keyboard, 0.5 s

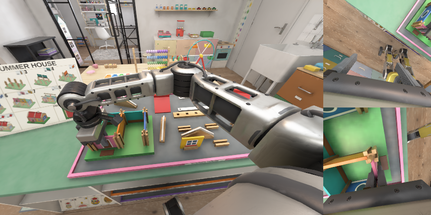R -211 369 218, 0 100 0, 11 0 -99, 5. L -378 120 -37, 0 100 0, 91 0 42, 110. Base. Head -25 42. Camera 438, 0 67 74, 100 0 0

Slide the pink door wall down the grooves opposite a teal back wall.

R> f1 z15
